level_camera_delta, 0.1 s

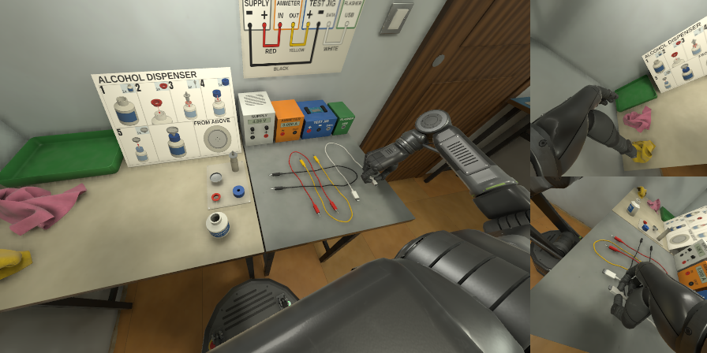R 375 477 358, 2 100 -10, -99 0 -17, 0, tips 18 36 105, 19 56 108, 6 45 63, -10 41 57, -22 41 52. L -525 33 163, 0 100 0, 40 0 -92, 96, tips 15 12 123, 21 -106 124, 4 -106 125, -13 -107 122, -28 -104 102. Base. Head -24 48. Camera 513, 2 79 62, 100 -3 0

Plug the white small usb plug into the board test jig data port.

R491479523500526502500t502518489i504481486m500500500r499500500l500500500 L499501501500500500500 B500500500
